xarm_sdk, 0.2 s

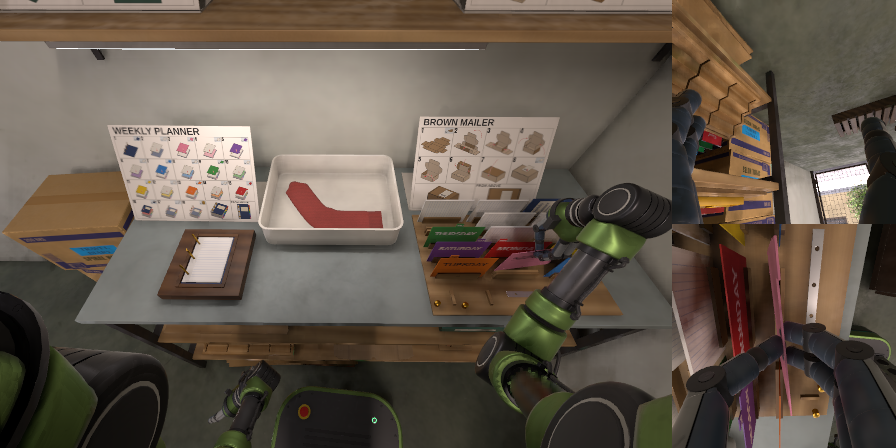R 504 -461 953, -3 -10 -99, -98 -20 5, 0, tips 0 -7 144, 12 5 146, -12 5 146. L 159 365 461, 9 49 -87, -89 43 16, 126, tips 0 75 145, 12 -74 147, -12 -74 147. Base. Head 6 53. Camera 106 6 1522, 60 6 -80, 10 -100 0
right.set_servo_cartesian([504.4, -460.7, 952.8, 177.4, -5.1, -78.1])
right.set_gripper_position(0)
right.move_thumb(0.0, -7.1, 143.7)
right.move_index(11.5, 5.3, 146.4)
right.move_middle(-11.5, 5.2, 145.8)
left.set_servo_cartesian([159.4, 364.7, 460.8, 169.7, 28.4, -121.1])
left.set_gripper_position(850)
left.move_thumb(0.0, 75.2, 145.4)
left.move_index(11.5, -74.1, 146.5)
left.move_middle(-11.5, -74.1, 146.5)
base.move(0.0, 0.0, 0.0)
head.move(5.6, 52.7)

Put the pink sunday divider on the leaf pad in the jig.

right.set_servo_cartesian([486.9, -442.7, 964.4, 170.5, -17.1, -68.1])
right.move_thumb(0.0, 13.1, 132.5)
right.move_index(11.5, -12.3, 137.2)
right.move_middle(-11.5, -11.2, 137.0)
left.set_servo_cartesian([159.4, 365.0, 460.6, 169.8, 28.4, -121.0])
base.move(0.1, 0.1, 0.0)
head.move(5.6, 52.6)
